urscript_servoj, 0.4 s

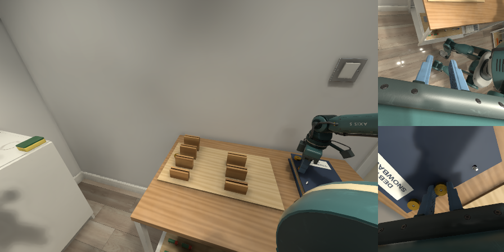R joints 21 108 -56 82 -66 61 133, 260 -665 836, -1 0 -100, -35 94 0, 23. L joints 132 61 -106 100 -39 87 -24, 399 208 1132, -6 -56 -83, -91 -32 27, 32. Torso joints 329. Base. Head -28 30. Camera 109 -44 1282, 76 -41 -50, -48 -88 0
servoj([0.3683, 1.8870, -0.9778, 1.4283, -1.1482, 1.0670, 2.3231]) # right
rq_move(201) # right
servoj([2.2990, 1.0647, -1.8581, 1.7417, -0.6793, 1.5102, -0.4137]) # left
rq_move(180) # left
set_torso([0.329])
set_base([0.000, 0.000, 0.0000])
set_head([-0.4970, 0.5201])

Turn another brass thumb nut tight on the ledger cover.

servoj([0.3691, 1.8887, -0.9755, 1.4275, -1.1470, 1.0712, 2.3221]) # right
rq_move(176) # right
set_base([0.000, 0.000, -0.0002])
